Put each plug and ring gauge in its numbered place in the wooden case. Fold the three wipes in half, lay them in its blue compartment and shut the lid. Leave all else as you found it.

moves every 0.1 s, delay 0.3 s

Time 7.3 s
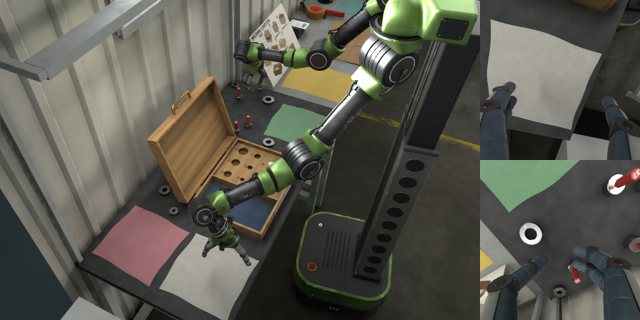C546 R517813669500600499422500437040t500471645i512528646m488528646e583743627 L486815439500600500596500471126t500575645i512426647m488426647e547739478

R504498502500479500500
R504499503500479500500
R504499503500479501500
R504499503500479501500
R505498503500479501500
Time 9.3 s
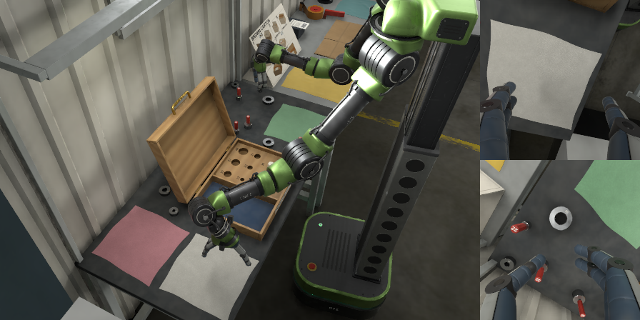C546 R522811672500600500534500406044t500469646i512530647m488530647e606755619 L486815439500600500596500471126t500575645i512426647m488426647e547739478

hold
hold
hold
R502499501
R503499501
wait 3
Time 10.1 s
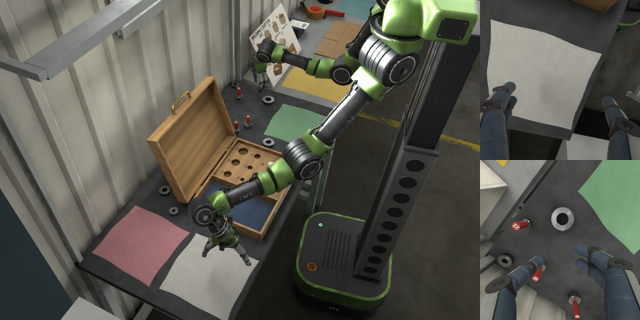C546 R522811673500600500538500408044t500469646i512530647m488530647e607755619 L486815439500600500596500471126t500575645i512426647m488426647e547739478

B501500500
B508500500
B520500500
B532500500
B539500501
B541500501
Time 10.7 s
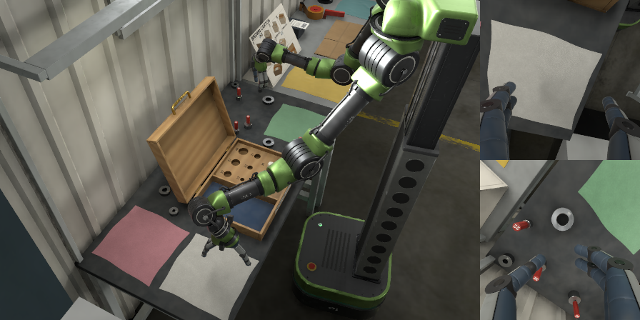C546 R522811673500600500538500408044t500469646i512530647m488530647e606755619 L486815439500600500596500471126t500575645i512426647m488426647e546739478

B537500500
B529500500
B517500500
hold
hold
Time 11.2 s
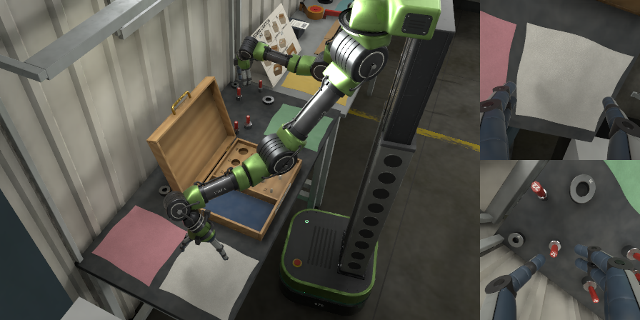C546 R499812680501600500539500408044t500469646i512530647m488530647e584755626 L463816446501600500596499471126t500575645i512426647m488426647e524739485

hold
hold
hold
hold
hold
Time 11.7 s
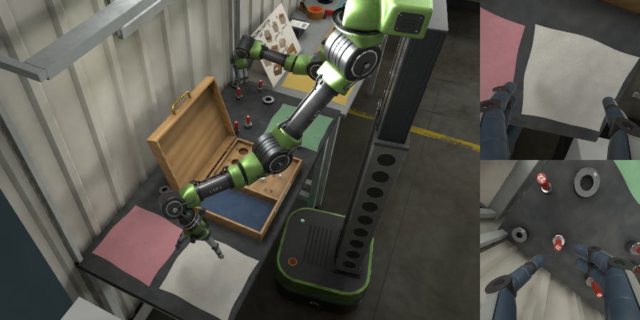C546 R499810679500600500539500408044t500469646i512530647m488530647e584755626 L464815445500600500596500471126t500575645i512426647m488426647e523739485

hold
hold
hold
hold
hold
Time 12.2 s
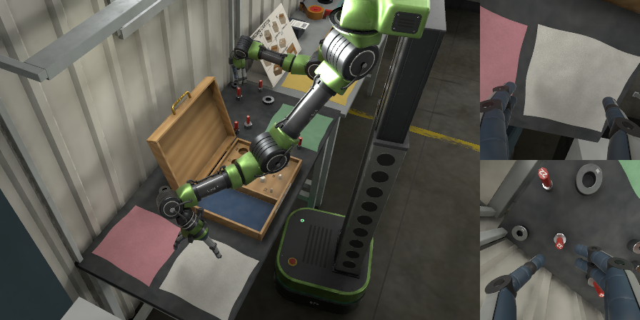C546 R497811680500600500539500408044t500469646i512530647m488530647e583755626 L462815446500600500596500471126t500575645i512426647m488426647e523739485

hold
R501504501
R501508501
R501516502
R500522502
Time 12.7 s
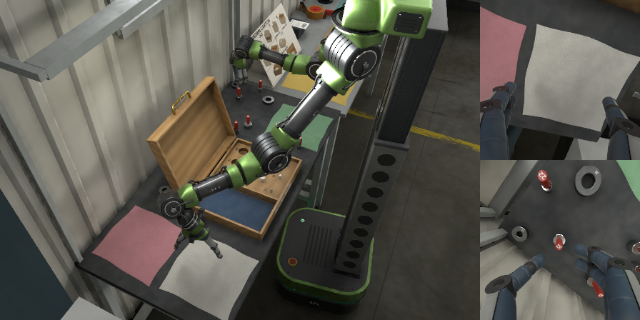C546 R498811680500600500539500408044t500469646i512530647m488530647e583755626 L462815446500600500596500471126t500575645i512426647m488426647e523739485

R500527502
R500529502
R500526501
R501521501
R501514500
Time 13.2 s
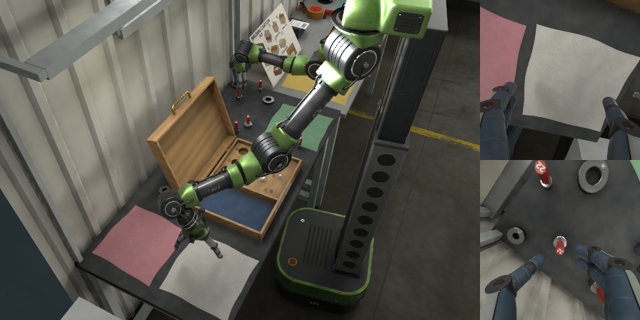C546 R498818680500600500539500408044t500469646i512530647m488530647e582755627 L463815446500600500596500471126t500575645i512426647m488426647e523739485

R502509500
hold
hold
hold
Rt500504500i500495500m500495500
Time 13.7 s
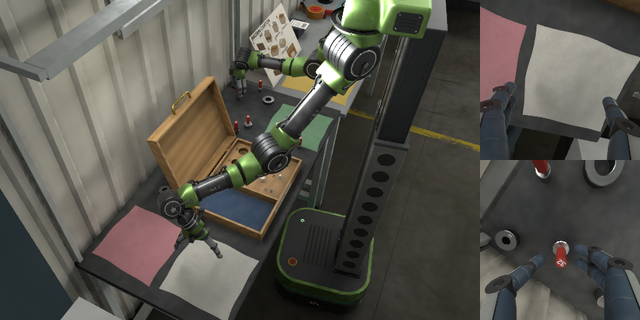C546 R497827681500600500539500408044t500469646i512530647m488530647e581754627 L463815446500600500596500471126t500575645i512426647m488426647e523739485

Rt500505500
Rt500505500i500495500m500495500
Rt500505500i500495500m500495500
Rt500505500i500495500m500495500
Rt500505500i500495500m500495500
Rt500505500i500495500m500495500
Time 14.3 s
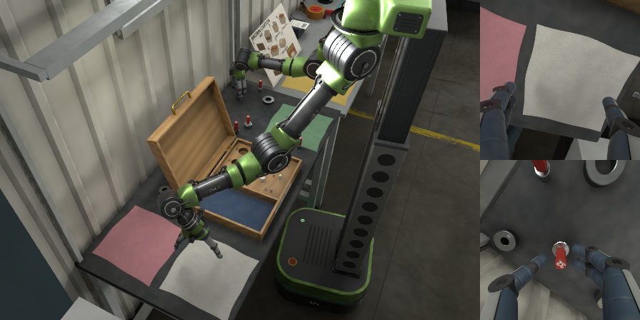C546 R497827681500600500539500408035t500473646i512526647m488526647e581754627 L463815446500600500596500471126t500575645i512426647m488426647e523739485

Rt500505500i500495500m500495500
Rt500505500i500495500m500495500
Rt500505500i500495500m500495500
Rt500505500i500495500m500495500
Rt500505500i500495500m500495500
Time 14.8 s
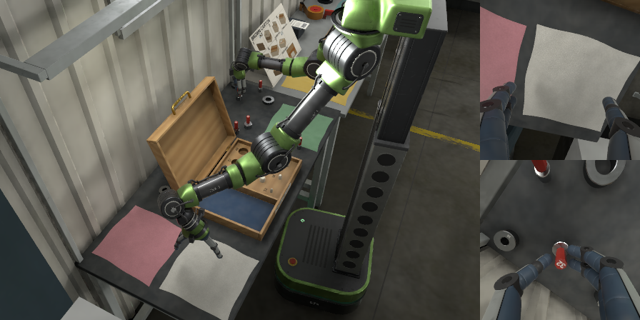C546 R497827681500600500539500408021t500481646i512519647m488519647e581754627 L463815446500600500596500471126t500575645i512426647m488426647e523739485

Rt500501500i500495500m500495500
Ri500499500m500495500
Rm500494500
Rt500505499i500496499m500497499
R501500501t500512495i500490496m500494496
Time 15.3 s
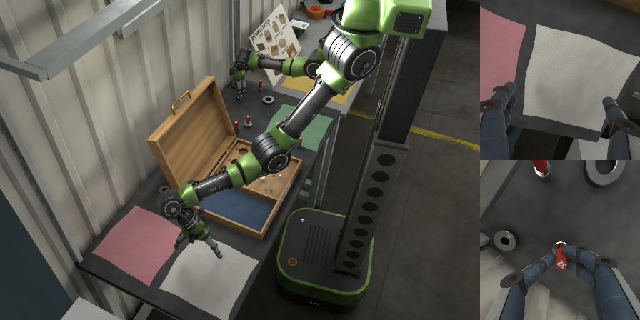C546 R497827681500600500539500408010t500486646i512513647m488512647e581754627 L463815446500600500596500471126t500575645i512426647m488426647e523739485

Rt500516493i500487495m500491495
hold
Rt500513494m500491496
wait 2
R501495500
R501490500500499500500
R501482500
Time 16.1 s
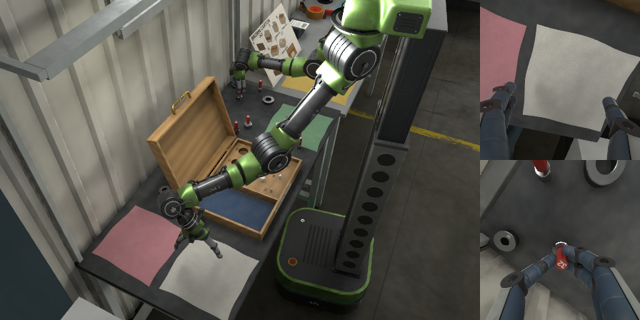C546 R497827681500600500539500408005t500488645i512512647m488509646e581754628 L463815446500600500596500471126t500575645i512426647m488426647e523739485

R501474500
R501465501i500487495m500490496
R502460500t500515493i500485493m500489495
R503460496t500517492i500484493m500487494
R505464490i500483493
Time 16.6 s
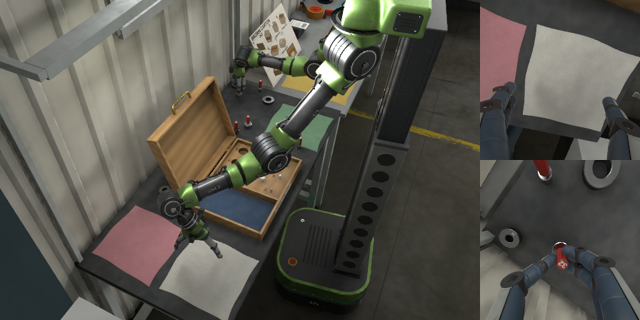C546 R497822681500600500539500408005t500488645i512512647m488509646e582755627 L462815446500600500596500471126t500575645i512426647m488426647e523739485

R508471480m500487494
R511479469
R515488458
R517493451
R519497447
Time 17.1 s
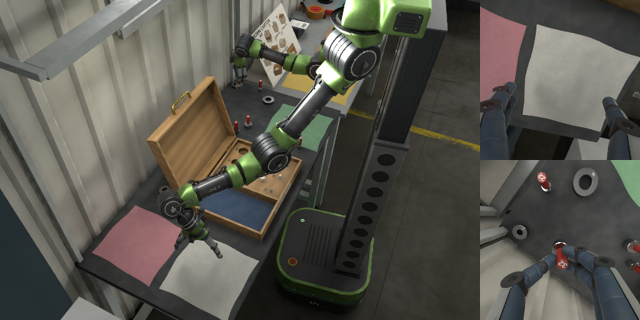C546 R498807678500600500539500408004t500488645i512511647m488509646e584756625 L463815446500600500596500471126t500575645i512426647m488426647e523739485

R519498446
R520499445
R520498445499500500500
R520498445
R519498446
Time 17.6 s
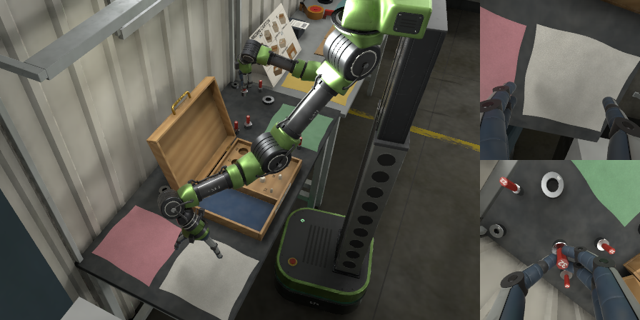C546 R505804658500600501539501408004t500488645i512511647m488508646e595758618 L463815446500600500596500471126t500575645i512426647m488426647e523739485

R519499446
R519499446
R519499445
R517498446
R513498446i500483492m500488495
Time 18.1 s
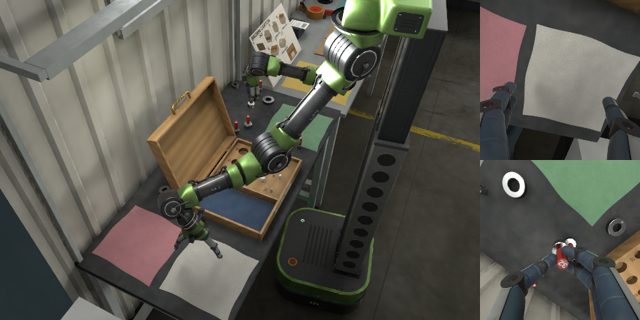C546 R513804632500600501539501408004t500488645i512511647m488508646e607759614 L463815446500600500596500471126t500575645i512426647m488426647e523739485

R506499447
R495500448
R486500448
R478500449
R474500449
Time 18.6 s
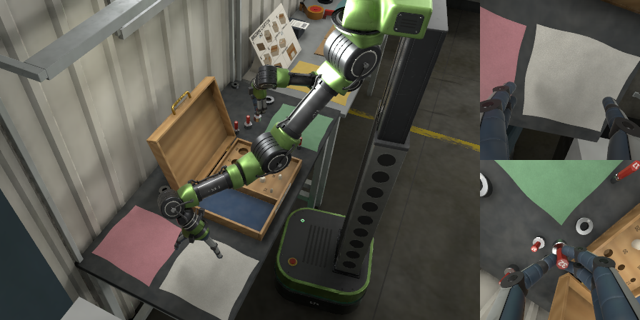C546 R518803611500600501539501408004t500488645i512511647m488508646e609759614 L463815446500600500596500471126t500575645i512426647m488426647e523739485

R473500450
R472500450
R472500450
R472500450
R472500451
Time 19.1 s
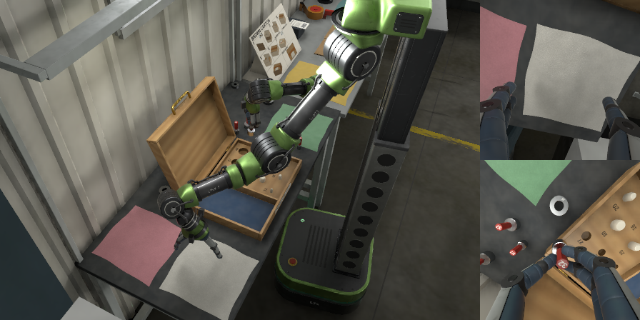C546 R509804589500600501539500408004t500488645i512511647m488508646e595758608 L462815446500600500596500471126t500575645i512426647m488426647e523739485

R472499451
R472500451
R473500452
R477503457
R481507465i500482491
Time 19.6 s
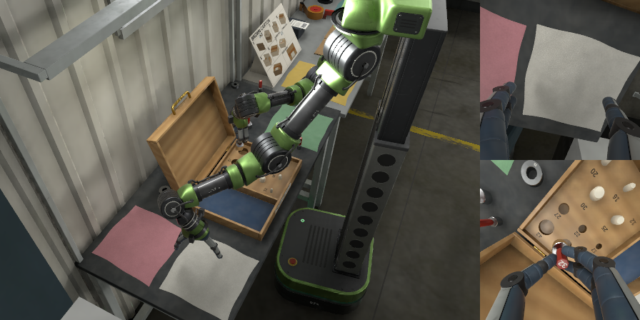C546 R497805568500600500539500408004t500488645i512511647m488508646e578752596 L463815446500600500596500471126t500575645i512426647m488426647e523739485

R487513476
R493518486
R497521493
R500520498
R501516500
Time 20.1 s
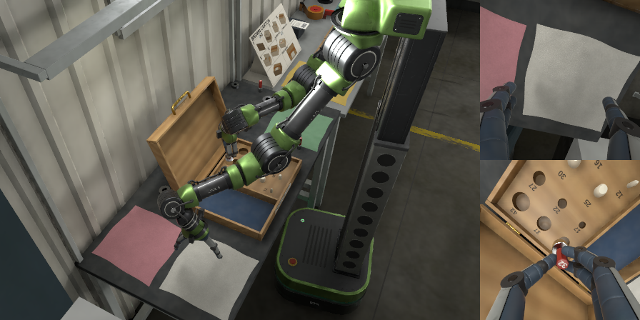C546 R487808551500600500539500408004t500488645i512511647m488508646e565743584 L462815446500600500596500471126t500575645i512426647m488426647e523739485

R502511501
hold
R501501500
hold
hold
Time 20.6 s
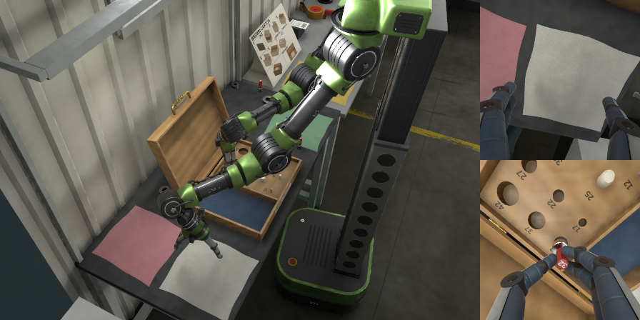C546 R486816549500600500539500408004t500488645i512511647m488508646e562740581 L462815446500600500596500471126t500575645i512426647m488426647e523739485

hold
R501499501
R501500501499500500500
R501503501498500499500
R500505502498500498500
R500506502498500497500
R500505501498500497500
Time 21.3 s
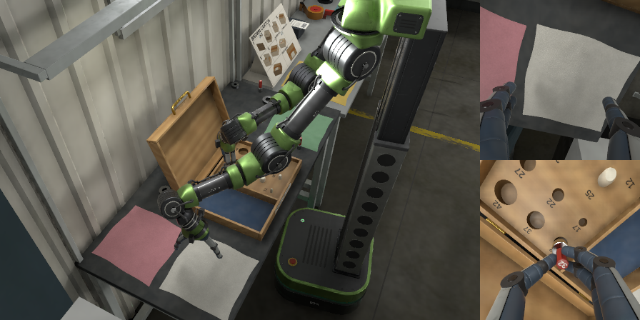C546 R486817548500600499539499408004t500488645i512511647m488508646e562740581 L462815446500600500596500471126t500575645i512426647m488426647e523739485

R500504501498500498500
R500502501498500499500
hold
R501500501
hold
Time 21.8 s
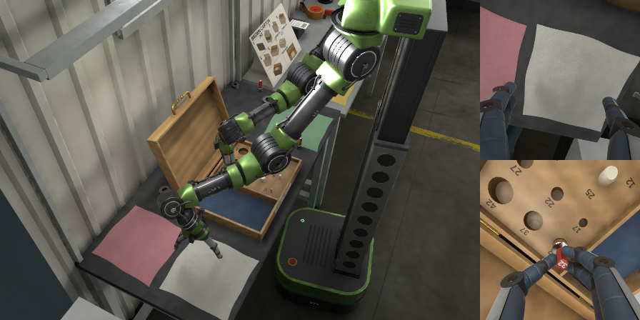C546 R485820549504600497539495408004t500488645i512511647m488508646e559738581 L462815446500600500596500471126t500575645i512426647m488426647e523739485

hold
hold
R502499501
R502501501
R502503501
R501504501
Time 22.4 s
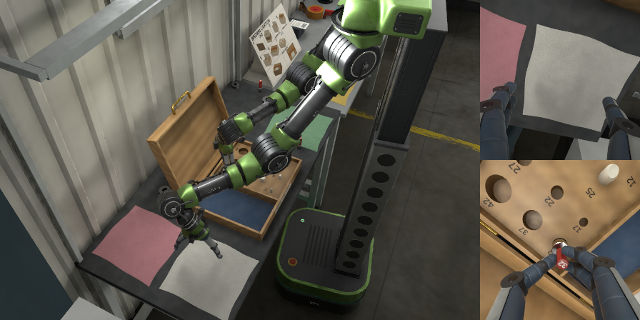C546 R485820549504600496539494408004t500488645i512511647m488508646e559738581 L462815446500600500596500471126t500575645i512426647m488426647e523739485

R501504501
R501504501
R502505501
R502504500
R502504501t500516493i500481490m500489495
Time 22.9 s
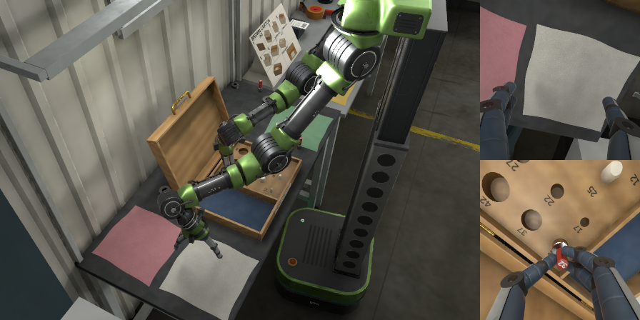C546 R485822549504600496539494408004t500488645i512511647m488508646e558738581 L462815446500600500596500471126t500575645i512426647m488426647e523739485

R501504501
R501504501
R501504501
R502503500
hold
